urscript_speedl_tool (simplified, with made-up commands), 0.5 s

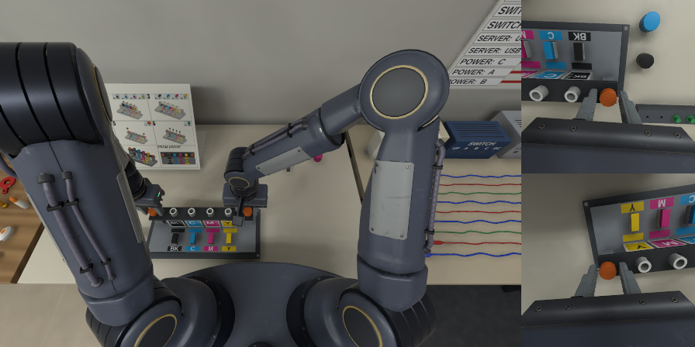R -37 645 285, 0 100 0, -100 0 4, 35. L -313 647 286, 1 100 0, -100 1 6, 35. Base. Head 0 57. Camera 1546, 0 84 54, 100 0 0

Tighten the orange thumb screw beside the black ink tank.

right: speedl(in_tool([0.001, 0.001, 0.001, 0.01, 0.00, -1.58]), a=5)
right: rq_move(174)
left: speedl(in_tool([-0.001, 0.000, 0.000, -0.01, 0.00, -1.57]), a=5)
left: rq_move(174)
set_base([0.000, 0.000, 0.000])
set_head([0.00, 0.00])
